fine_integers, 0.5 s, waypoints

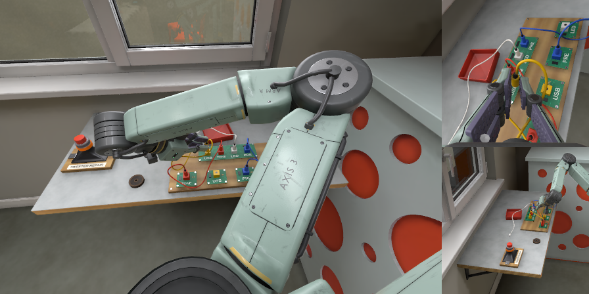R 609 -129 138, 26 -73 -64, -95 -9 -29, 11. Camera 230 -32 529, 64 -27 -72, -39 -92 0
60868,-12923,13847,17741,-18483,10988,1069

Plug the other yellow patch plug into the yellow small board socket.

56659,-14177,8461,18185,-14921,9943,0
